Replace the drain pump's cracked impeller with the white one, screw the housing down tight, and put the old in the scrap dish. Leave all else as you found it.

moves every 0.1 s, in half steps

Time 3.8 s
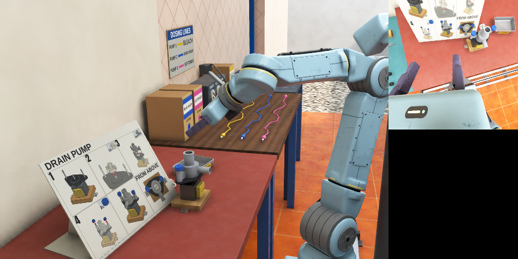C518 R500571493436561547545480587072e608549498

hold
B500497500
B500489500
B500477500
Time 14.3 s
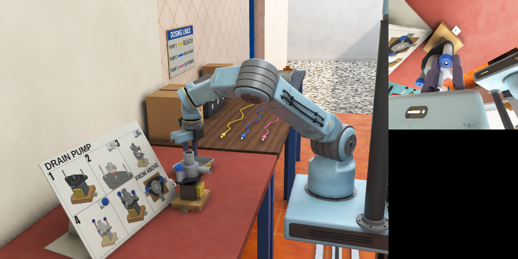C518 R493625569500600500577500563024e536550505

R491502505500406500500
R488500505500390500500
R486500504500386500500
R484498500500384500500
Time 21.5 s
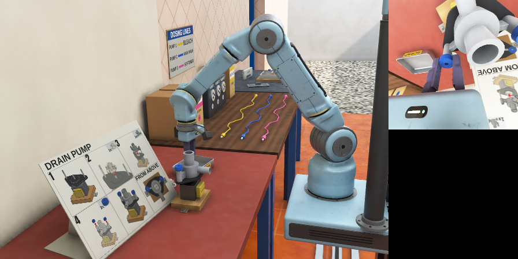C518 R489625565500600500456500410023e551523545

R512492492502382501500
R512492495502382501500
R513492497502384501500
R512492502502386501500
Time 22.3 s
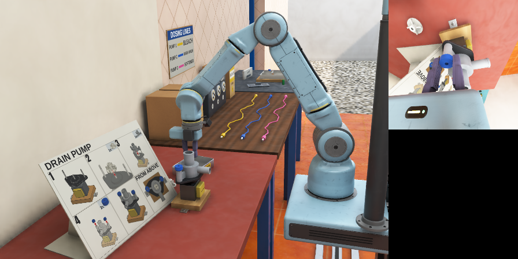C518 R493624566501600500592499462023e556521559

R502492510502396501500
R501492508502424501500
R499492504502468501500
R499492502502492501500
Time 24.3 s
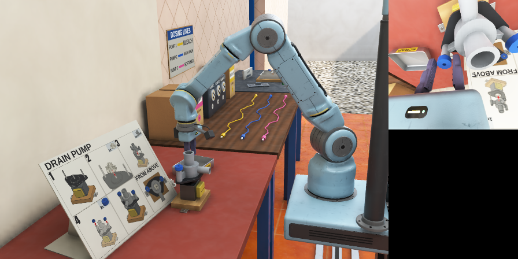C518 R489624564500600500457500410033e551523546

R488500508500610500500e482512462
R491500511500612500500
R494500513500614500500
R497500516499614502500
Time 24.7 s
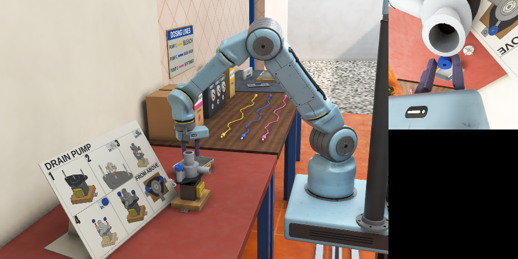C518 R487624566500600501403501474033e547526538

R500500516499614502500
R504500514498612499500
R505500512498610499500e485522459
R508502512500612500500e483526455
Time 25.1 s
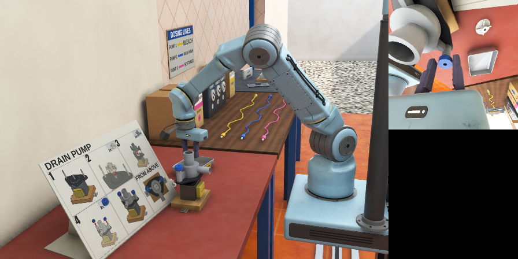C518 R488624570500600500425500566033e544530530

R511502509500612500500e486526454
R514500509499612502500e486528454
R515500504499614502500
R516500500500612500500
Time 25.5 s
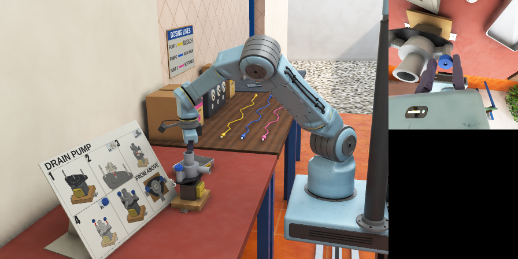C518 R491624571500600500502500600033e541537519

R511500499500592500500
R506502499500552500500
hold
hold
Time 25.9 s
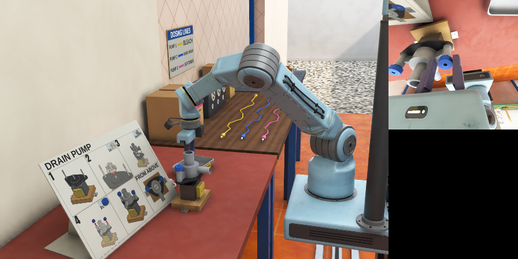C518 R492624571500600500535500594033e539541513

hold
R500500497500498500467
R498500493500492500500
R494500495500450500500
R490500497500406500500
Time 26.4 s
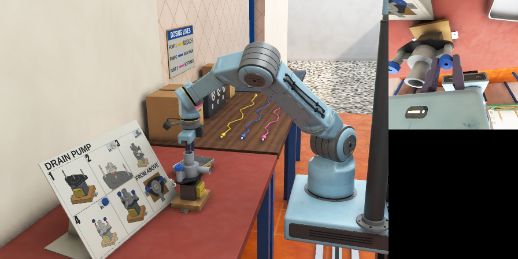C518 R491624571500600500520500598025e540540515

R488498495500386500500
R488498495500382500500
R489498491500384500500
R491496490500382500500
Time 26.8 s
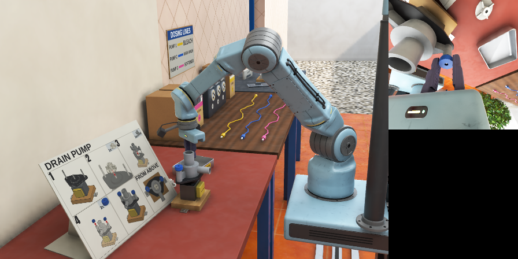C518 R489624570500600500438500578024e544532526

R492496488500382500500
R495496488500384500500
R499494486502382501500
R500494487502384501500
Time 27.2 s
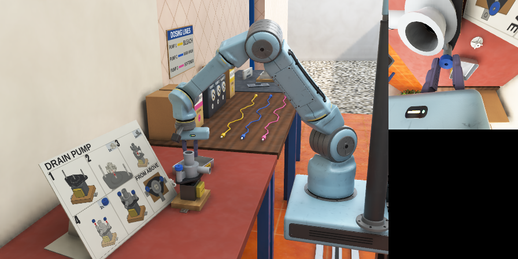C518 R488624568500600500400500500024e547527536

R503494487500386500500
R505492488500382500500
R506492489502384501500
R509492492502386501500e516486524
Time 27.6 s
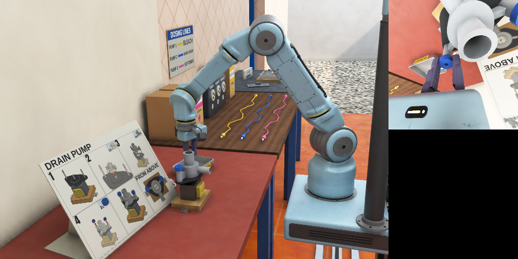C518 R489624565500600500437500423024e551524544

R509492495502384501500
R510492498502386501500
R510492500502386501500
R509492502502390501500
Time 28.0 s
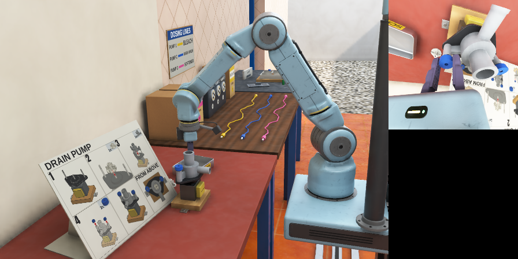C518 R492624565501600500520499402024e553522551

R507492504502392501500
R508492506502388501500
R505492507502388501500
R504492508502390501500
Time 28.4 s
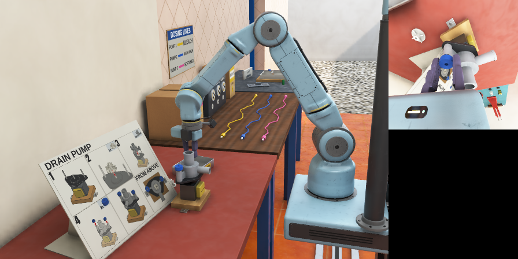C518 R494624566501600500586499449024e555521558

R501492508500390503500
R500492510500392503500
R498492506500420503500
R499492502500462503500
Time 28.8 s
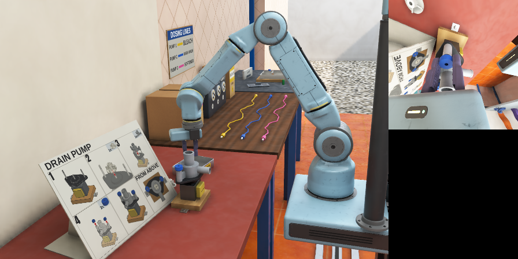C518 R494624568501600500599499517024e556521565

R498492499
hold
hold
R501496498500500503510
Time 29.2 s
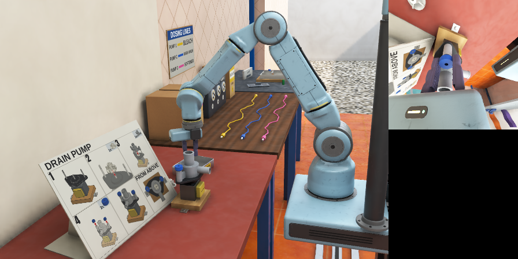C518 R494624568501600500597499526024e557521565

R504498498500508503509
R505498494499546502500
R506498487499586502500e501496467
R503498484499606502500e499496460
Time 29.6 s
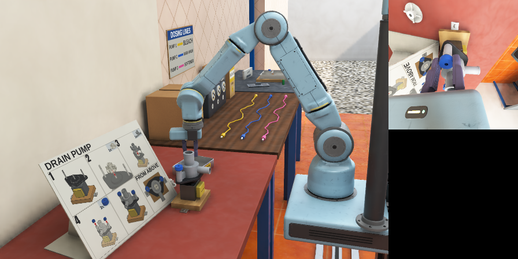C518 R494624567500600500599500484026e557520561

R501498483499612502500
R495500488499612502500
R491502490498608499500
R488500493498610499500
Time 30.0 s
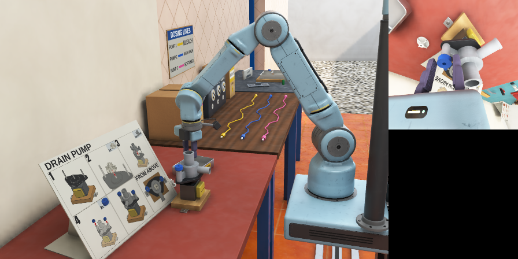C518 R493624564500600500553500415033e555521554

R487500494500610500500
R485502496500612500500
R484502500500612500500
R486500504498614499500e484512463
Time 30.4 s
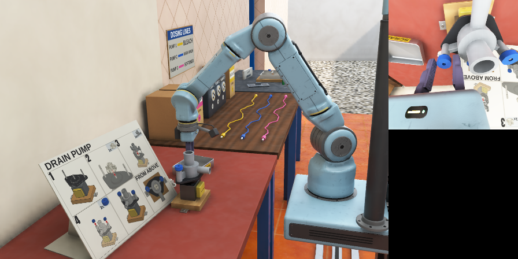C518 R490624564500600500470500405033e552522548

R488500505497614500500
R488500508500614500500
R490500512500616500500
R494500513500612500500
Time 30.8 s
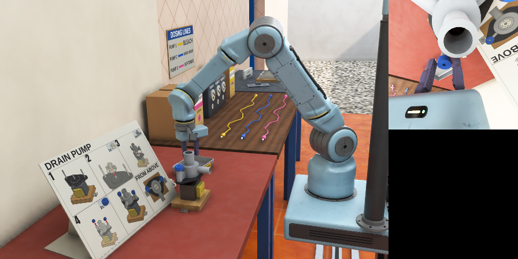C518 R487624566500600500407500463033e549525540

R497500516498614499500
R500500516497616500500e481518461
R501500514500616500500e483520458
R505500512500612500500e486520460
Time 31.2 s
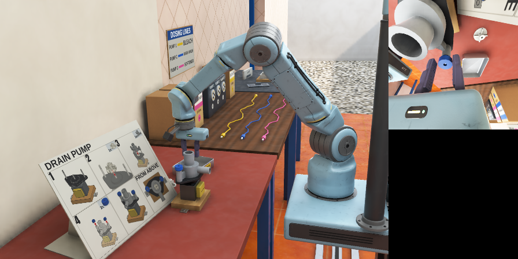C518 R487624569500600500412500548033e545529532

R510502513500614500500e485524459
R512502510500614500500e486526454
R513500506500614500500e484528453
R515500504499614502500e484532450
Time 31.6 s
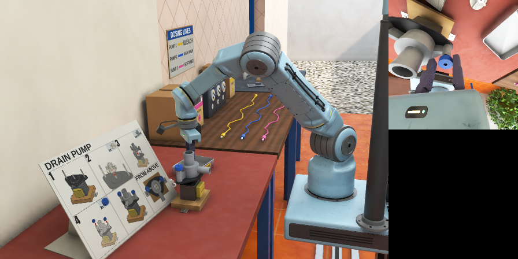C518 R490624571500600500482500598033e542535522

R516502500499614502500
R511500499500586500500
R506500499500542500500
hold
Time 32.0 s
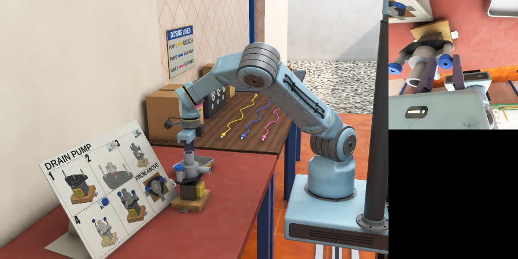C518 R492624571500600500533500594033e539541513

hold
hold
R498500496500498500467
R497500495500492500500
R493500496500452500500
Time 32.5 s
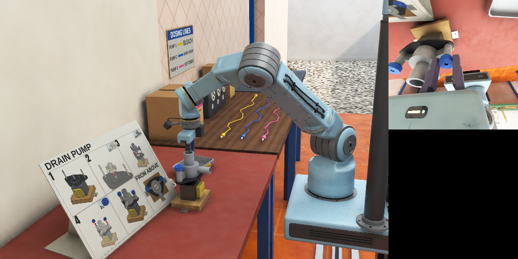C518 R492624571500600500532500595026e540541513

R488500498500406500500
R488500498500386500500
R488498495500384500500
R489498494500384500500
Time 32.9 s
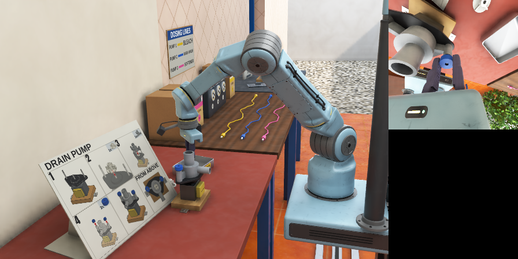C518 R490624570500600500464500593023e543533524

R491498490500386500500
R493496489502386501500
R495496488502384501500
R497494487502384501500
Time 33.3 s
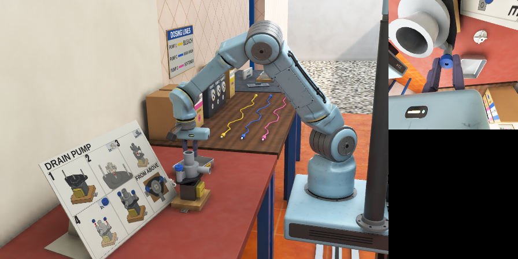C518 R488624568500600500402500520023e547528534

R499494486502386501500
R502494488502386501500
R505494488500386500500
R506492489502386501500e517486527
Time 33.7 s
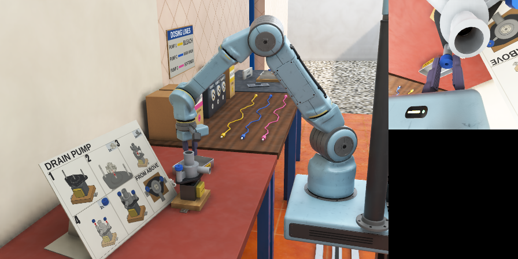C518 R489624566501600500423500436023e550524543

R508492491502386501500e516488524
R508492494502384501500
R509492495502386501500
R510492498502386501500
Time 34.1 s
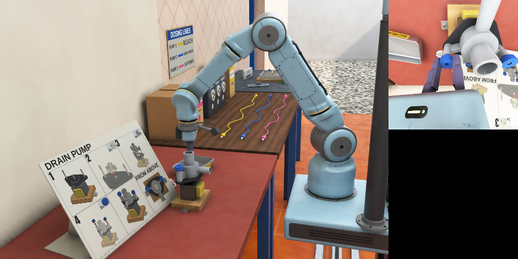C518 R491624565501600500501500400023e553522549

R510492500502390501500
R509492502502390501500
R507492504502392501500
R505492507502392501500
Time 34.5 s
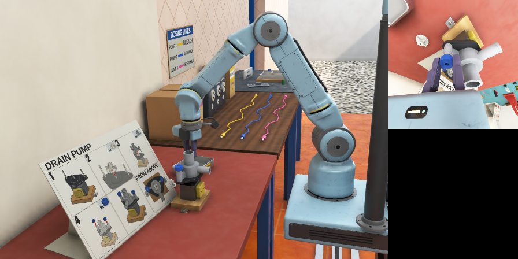C518 R493624566501600500575499433023e555521556

R504492508502388501500
R501492508500392503500
R501492508500392503500
R499492507500418503500
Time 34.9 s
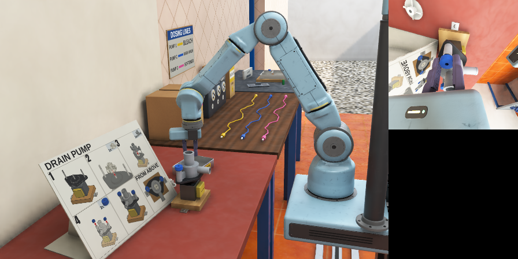C518 R494624568501600500599499511023e557521563

R499492502500462503500e506498502
hold
hold
R503496500499500502510
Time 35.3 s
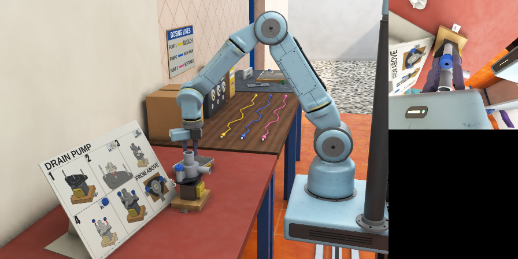C518 R494624568500600500596499528023e557521564

R506498499499508502500
R508500494499546502500
R503502490500586500500
R499500486500602500500
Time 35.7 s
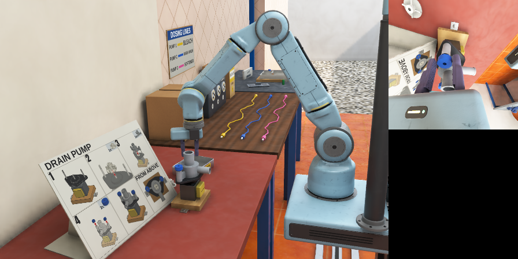C518 R495624567500600500600500494033e557520561

R496500486500604500500
R495500488500608500500
R491500490500608500500
R488500493500608500500
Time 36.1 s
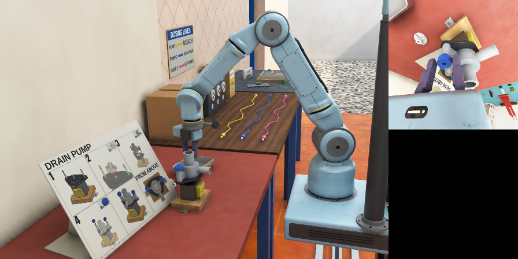C518 R493624564500600500564500423033e556521555

R487500494500610500500e485506464
R485502496497610500500e484508463
R486500498497612500500
R485500503500616500500
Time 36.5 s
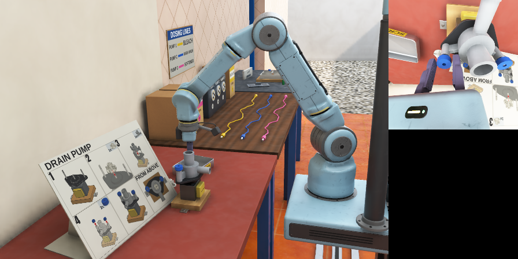C518 R491624564500600500495500400033e552522547

R486500507500614500500
R488500508498612499500
R490500512498616499500
R494502513500614500500
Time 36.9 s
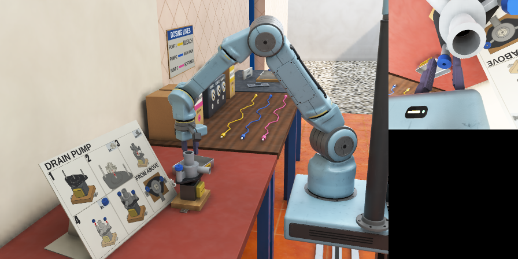C518 R487624565500600500413500450033e549525540

R496500515500616500500
R500500516498616499500e484520460
R503500515498616499500e483522458
R505500512500612500500e485520459
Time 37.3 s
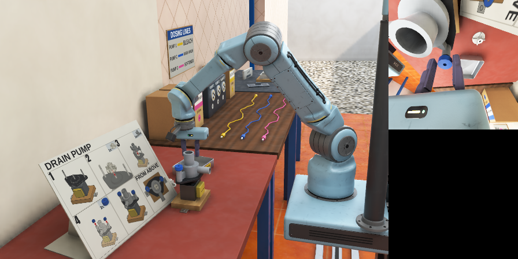C518 R487624569501600500407501537033e545529532

R508502512500612500500e485520459
R512502510499616502500e485524456
R514500509499614502500
R515500504500616500500
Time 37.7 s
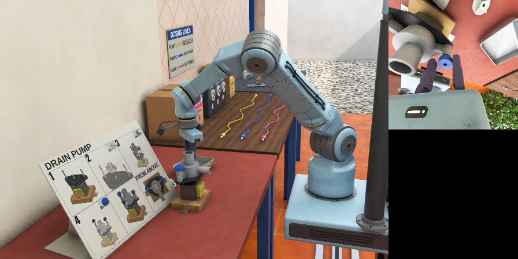C518 R490624571500600500470500595033e542535522

R516502500498614499500
R513500497500590500500
R506500499500544500500
R500500500500512500500
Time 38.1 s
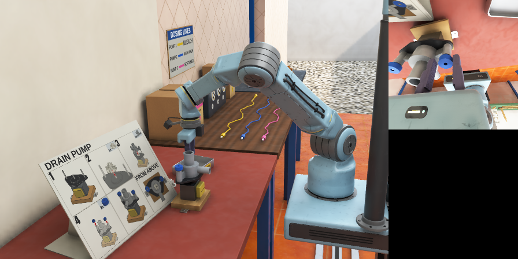C518 R492624571500600500533500594033e539541513

hold
hold
R500500497500498500467
R498500496500490500500
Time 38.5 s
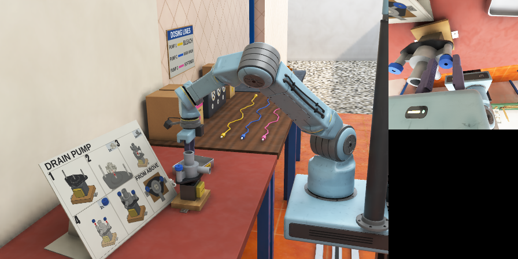C518 R492624571500600500532500595029e539541513

R495500496500450500500
R490500497500408500500
R488500495500388500500
R489500494500384500500
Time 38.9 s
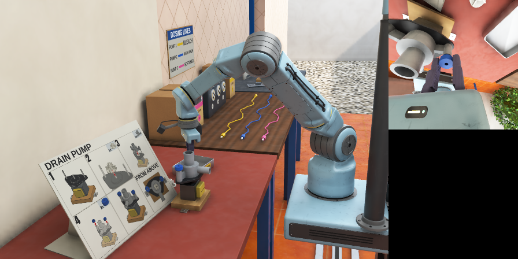C518 R490624570500600500466500594024e542535521

R489498491500382500500
R491498490500382500500
R493498489500382500500
R495496488502382501500
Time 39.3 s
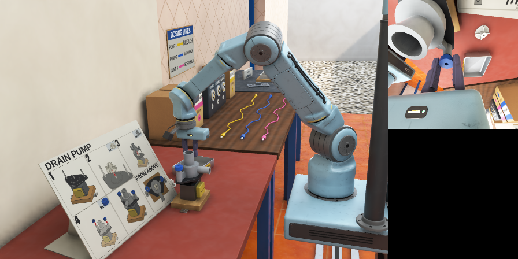C518 R488624569500600500405500532024e546529532

R497496487502382501500
R500496487502382501500
R503494487500382500500e517484530
R505494488500384500500
